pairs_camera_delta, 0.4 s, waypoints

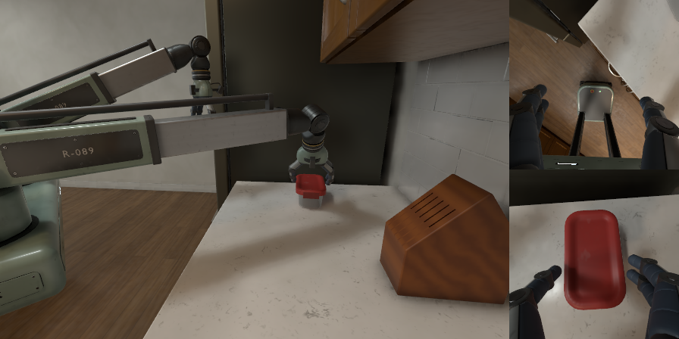R 187 30 839, 13 67 74, 98 1 -18, 94, tips 0 -56 145, 12 55 147, -12 55 147. L -172 -153 873, 2 95 30, 60 23 -76, 126, tips 0 75 145, 12 -74 147, -12 -74 147. Camera 376, -2 -95 -30

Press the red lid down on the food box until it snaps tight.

R: position x=+1 y=-4 z=+17 rotation rx=-0.6 ry=+2.0 rz=-1.8 grip=-28 thumb thumb_x=+0 thumb_y=+11 thumb_z=+0 index index_x=+0 index_y=-20 index_z=+0 middle middle_x=+0 middle_y=-20 middle_z=+0
